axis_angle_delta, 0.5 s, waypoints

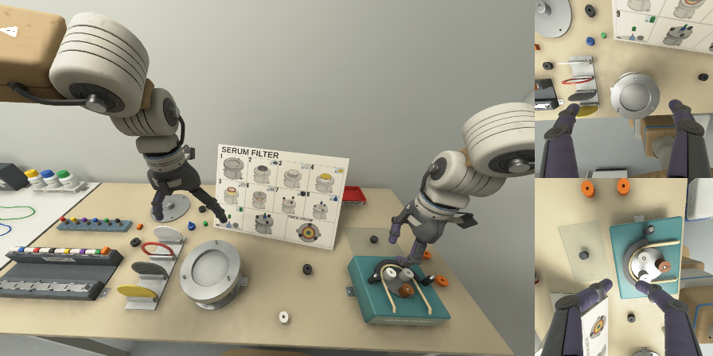R 356 -306 142, 1 0 -100, -99 15 -1, 33, tips 0 -25 146, 0 24 146. L 362 190 230, 0 0 -100, 0 -100 0, 126, tips 0 75 146, 0 -74 147. Base. Camera 109 3 554, 78 4 -63, 4 -100 0

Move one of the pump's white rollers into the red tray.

right position: -3.5 1.1 -1.3; rotation: 0.01 0.02 -1.00 32.9; gripper: 3.3; thumb: 0.0 0.0 0.0; index: 0.0 0.0 0.0
left position: 0.0 0.0 0.0; rotation: -0.31 -0.95 -0.02 0.1
base: 0.0 0.0 0.0
